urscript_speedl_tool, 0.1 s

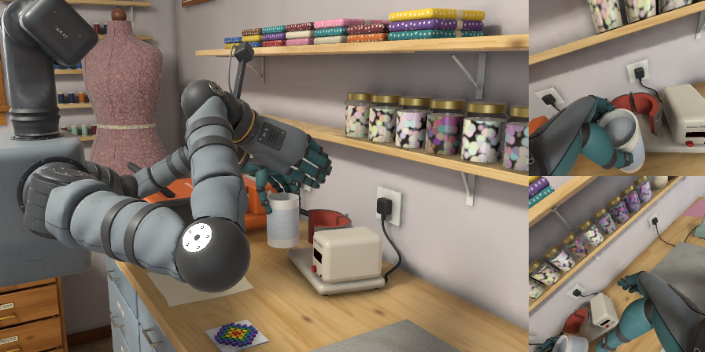R 50 161 866, 18 47 86, 92 23 -32, 96, tips 15 -12 123, 21 106 124, 4 106 125, -13 107 122, -28 104 102. L 40 343 1202, 36 91 -21, -78 17 -60, 72, tips 15 -6 125, 21 -94 125, 3 -92 125, -12 -89 122, -28 -91 108. Camera 508, 0 22 97, 100 0 0

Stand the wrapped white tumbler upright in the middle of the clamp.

speedl(in_tool([0.000, -0.005, 0.000, 0.00, 0.00, 0.00]), a=5) # right
rq_move(0) # right
set_thumb([0.000, 0.000, 0.000]) # right
set_index([0.000, 0.000, 0.000]) # right
set_middle([0.000, 0.000, 0.000]) # right
set_ring([0.000, 0.000, 0.000]) # right
set_little([0.000, 0.000, 0.000]) # right
speedl(in_tool([0.039, -0.096, 0.063, 0.00, 0.00, 0.00]), a=5) # left
rq_move(103) # left
set_thumb([0.000, 0.000, 0.000]) # left
set_index([0.000, 0.000, 0.000]) # left
set_middle([0.000, 0.000, 0.000]) # left
set_ring([0.000, 0.000, 0.000]) # left
set_little([0.000, 0.000, 0.000]) # left
